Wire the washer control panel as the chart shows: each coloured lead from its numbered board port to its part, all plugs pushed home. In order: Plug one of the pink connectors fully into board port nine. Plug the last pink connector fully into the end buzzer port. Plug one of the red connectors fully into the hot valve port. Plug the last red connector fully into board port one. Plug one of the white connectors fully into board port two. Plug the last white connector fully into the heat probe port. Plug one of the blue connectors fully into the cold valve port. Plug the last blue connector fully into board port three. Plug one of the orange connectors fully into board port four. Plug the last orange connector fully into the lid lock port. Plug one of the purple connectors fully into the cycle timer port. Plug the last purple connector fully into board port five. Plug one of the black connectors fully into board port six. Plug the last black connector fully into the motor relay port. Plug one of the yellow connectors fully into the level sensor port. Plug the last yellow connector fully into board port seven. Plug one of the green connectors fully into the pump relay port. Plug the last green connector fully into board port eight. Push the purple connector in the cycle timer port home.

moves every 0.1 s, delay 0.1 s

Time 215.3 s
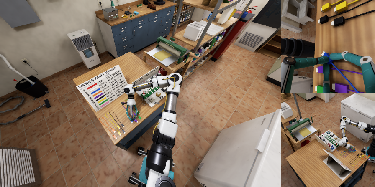C556 R482718321503571429496571571006t500496696i512504698m488502699e561628358 E429556

R506433521503484525500
R508426527504480531500
R509421530506477535500
R509420532507475536500e530495484
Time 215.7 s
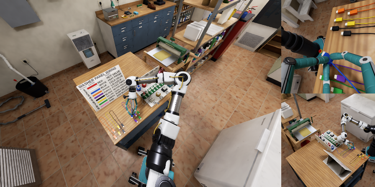C556 R483698329495573432466563570006t500496696i512504699m488502699e569619352 E429556

R509421533509474536500
R510423533510474535500
R514429535512473534500
R518436537513473534500
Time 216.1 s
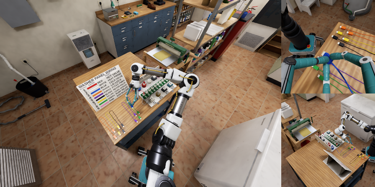C556 R484674340484575436428535560006t500496696i512504699m488502699e578618347 E429556

R523448540515472533500
R528458543516472532500
R534471546518471531500
R539482549519471530500
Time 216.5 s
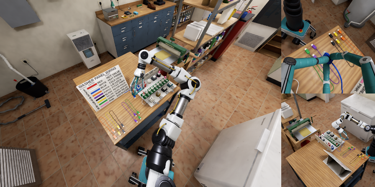C556 R490658354474577442407496536006t500496696i512504699m488502699e583624347 E429556

R545494551521471529500
R549503553522470527500
R552510555523470526500e512515496
R552515556524470524500e510506495
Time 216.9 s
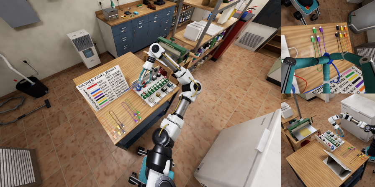C556 R503656371466579450408461502006t500496696i512504699m488502699e588631346 E429556

R551522556524471522500e509498493
R549530553524472519500e506503496
R543541548521476516500e504510500
R534551541517481512500
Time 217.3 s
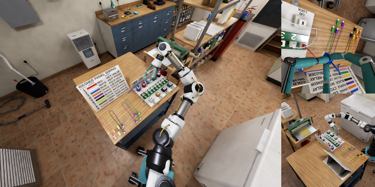C556 R518664390460581458425444463006t500496696i512504699m488502699e591632344 E429556

R524560532512487508500
R515565524508492504500
R509568517
R505567513
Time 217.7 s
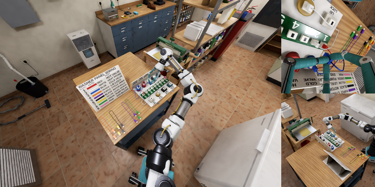C556 R525683401458582462437443447006t500496696i512504699m488502699e593637343 E429556

R503558510
R502546507
R501528504
hold
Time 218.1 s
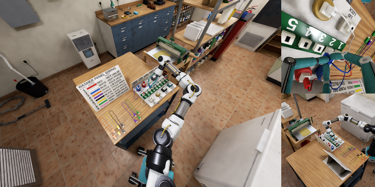C556 R526701404458583463438444445006t500496696i512504699m488502699e592641345 E429556

R501503499
hold
hold
hold
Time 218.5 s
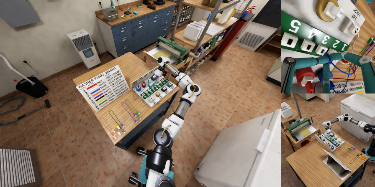C556 R527704405458583463438444445006t500496696i512504699m488502699e592641345 E429556

R501502499499498505500
R502506499498497509500
R502508499498497509500
R501507498498498506500
R500504497499499503500
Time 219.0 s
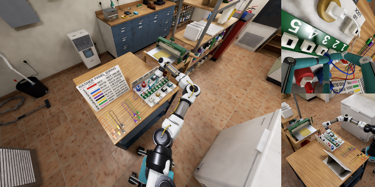C556 R527705405454579461443439445006t500496696i512504699m488502699e592643345 E429556

R500503497499500502500
R500503498
R501503498499500502500
hold
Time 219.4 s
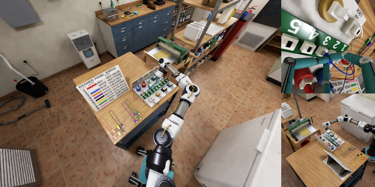C556 R526707404452577459445437445006t500496696i512504699m488502699e591644345 E429556

hold
R500500499
hold
hold
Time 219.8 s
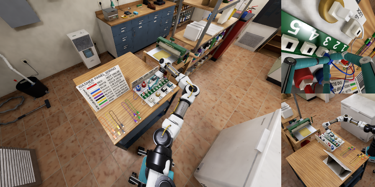C556 R526707405451576459446436446006t500497696i511504699m488502699e591644346 E429556

hold
Rt500503501i488495496m512496496
hold
Rt500503501
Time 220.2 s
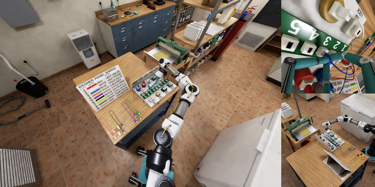C556 R526707405451576459446436446006t500497696i512505699m488502699e591644346 E429556

Rt500503501i488493495
Rm512495495
Rt500502501
hold
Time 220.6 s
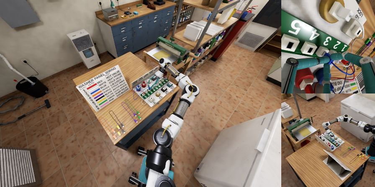C556 R526707405451577459446436446006t500497698i512505699m488504699e591644346 E429556

hold
hold
hold
R498500496t500497499
R497501495t500496499
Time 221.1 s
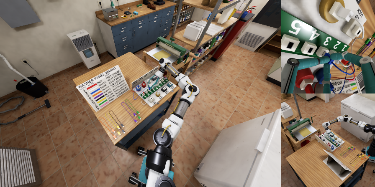C556 R526707405451577459446436446006t500497699i512505699m488503699e591644346 E429556

Rt500495499
Ri488495496m512497496
Rt500500502i488496496
Rt500504503
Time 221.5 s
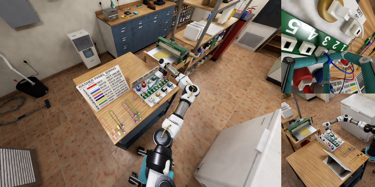C556 R526707404451576459446436446009t500492698i512503699m488502698e591644346 E429556

hold
Rt500504499
Rt500505497m512495496
Rt500506495i476489489m524491489
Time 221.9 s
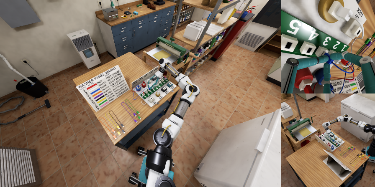C556 R526708404451577459446436446008t500494700i512505699m488503699e591644346 E429556

Rt500507495i475489489m525490489
Rt500508495
Rt500509497i476491490m524492490
Rt500509499
